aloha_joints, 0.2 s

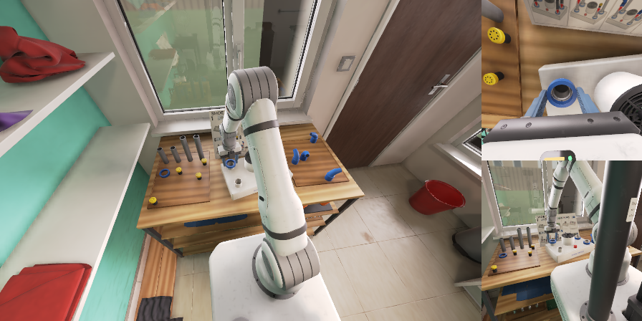R joints -8 39 106 0 34 0, 580 75 112, 0 0 -100, 14 -99 0, 58. Torso joints 521. Base. Head -12 49. Camera 0 134 790, 65 -13 -75, -20 -98 0
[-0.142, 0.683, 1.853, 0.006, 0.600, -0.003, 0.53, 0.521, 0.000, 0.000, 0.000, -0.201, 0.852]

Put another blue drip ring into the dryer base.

[-0.142, 0.693, 1.853, 0.006, 0.590, -0.003, 0.42, 0.521, 0.000, 0.000, 0.000, -0.200, 0.851]
